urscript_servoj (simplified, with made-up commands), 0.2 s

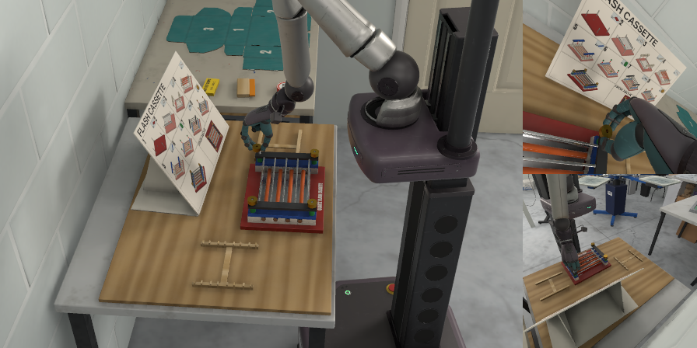R joints 28 50 -12 132 -21 -41 14, 370 -201 126, 1 0 -100, 90 -43 1, 18, tips 15 30 124, 24 63 125, 6 61 125, -10 42 56, -22 42 51. Torso joints 799. Base. Camera 482 1424 1345, -6 -77 -63, -100 9 -1
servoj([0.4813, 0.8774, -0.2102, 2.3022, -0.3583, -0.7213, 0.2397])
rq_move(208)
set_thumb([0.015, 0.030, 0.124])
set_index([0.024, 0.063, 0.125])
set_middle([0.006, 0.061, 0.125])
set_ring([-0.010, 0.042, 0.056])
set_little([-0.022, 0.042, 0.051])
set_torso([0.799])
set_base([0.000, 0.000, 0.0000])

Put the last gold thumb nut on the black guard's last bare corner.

servoj([0.5481, 0.8870, -0.2210, 2.2867, -0.4430, -0.7242, 0.2489])
rq_move(248)
set_thumb([0.016, 0.042, 0.121])
set_index([0.023, 0.057, 0.123])
set_middle([0.006, 0.056, 0.123])
set_base([0.000, 0.000, -0.0001])
